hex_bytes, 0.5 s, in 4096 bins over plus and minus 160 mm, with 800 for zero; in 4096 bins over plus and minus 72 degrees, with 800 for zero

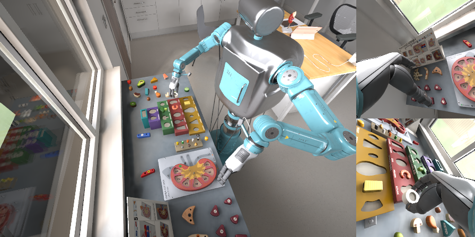R -62 941 967, 0 100 1, -54 1 -84, 36, tips 15 20 124, 24 72 126, 6 72 126. L 176 658 253, 0 100 0, 74 0 68, 96, tips 15 12 123, 21 -106 124, 4 -106 125. Base. Camera 1032, -3 79 61, 100 4 0

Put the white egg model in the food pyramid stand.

B7EC8478B8037F84A3C55800800800800800800800800800800800800800800800000800800800800800800800800800800800800
